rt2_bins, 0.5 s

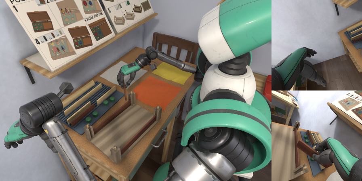R 459 -195 953, 18 16 -97, 80 55 24, 2, tips 18 43 124, 23 61 127, 4 59 126, -12 60 121, -27 63 109. L 522 321 1111, 0 0 -100, -100 0 0, 96, tips 15 12 123, 21 -106 124, 4 -106 125, -13 -107 122, -28 -104 102. Base. Camera 146 525 1585, 25 -72 -65, -94 -33 0

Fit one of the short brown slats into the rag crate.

0 87 132 129 129 128 190 255 128 128 128 128 128 128 128 128 128 128 128 128 128 128 128 128 128 128 128 128 128 0 128 128 128 128 128 128 128 128 128 128 128 128 128 128 128 128 128 128
